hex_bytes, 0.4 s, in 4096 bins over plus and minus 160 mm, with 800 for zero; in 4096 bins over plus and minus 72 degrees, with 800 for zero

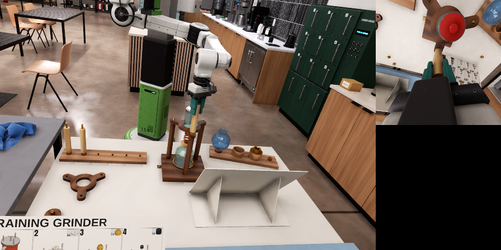R 102 445 980, 0 100 0, 79 0 61, 25. Base. Camera 818, 7 47 88, 99 -15 0

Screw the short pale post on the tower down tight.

7FC8037F78008017F98DB800800800
